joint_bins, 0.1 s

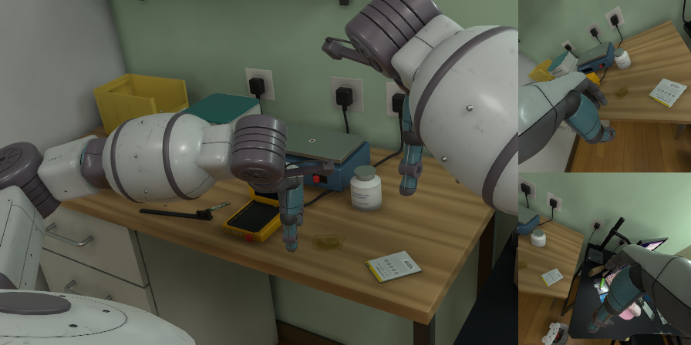R joints 146 21 -74 94 -105 101 -110, 745 67 324, 0 0 -100, 100 0 0, 119, tips 21 -14 152, 30 130 154, 6 130 155. L joints -37 116 88 121 66 -104 96, 687 344 123, 0 0 -100, -70 -71 0, 57, tips 21 -20 153, 30 -98 155, 6 -98 154. Torso joints 284. Camera 124 -380 734, 51 72 -47, 77 -62 -13

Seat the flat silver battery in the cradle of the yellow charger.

129 128 128 128 128 129 128 255 128 128 128 128 128 128 128 128 128 136 140 114 117 132 131 141 135 128 128 128 128 128 128 128 128 128 126
